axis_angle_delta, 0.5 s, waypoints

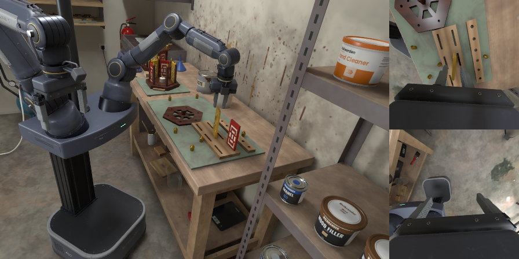R 330 -331 1187, 0 0 -100, 0 -100 0, 110. L 567 262 1072, -8 12 -99, 84 54 0, 30. Base. Camera 897 -729 1546, -35 79 -51, 89 45 10

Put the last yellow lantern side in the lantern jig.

right position: 0.1 0.0 0.0
left position: 0.2 -0.2 -4.6; rotation: 0.05 0.38 0.92 0.2
base: 0.0 0.0 -0.1
